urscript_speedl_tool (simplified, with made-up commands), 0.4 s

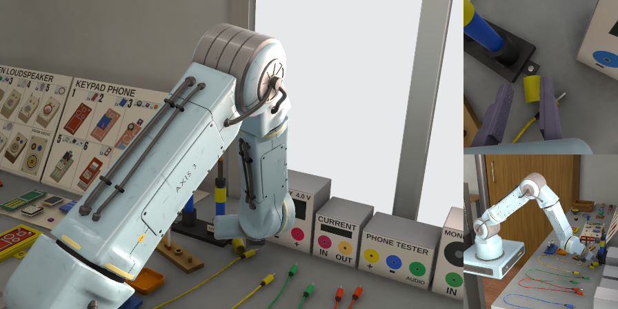R 41 520 932, -13 63 76, 99 1 17, 33. Camera 568, 1 35 94, 100 -2 0

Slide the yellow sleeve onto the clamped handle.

speedl(in_tool([-0.045, -0.005, 0.047, 0.00, 0.00, -0.03]), a=5)
rq_move(140)
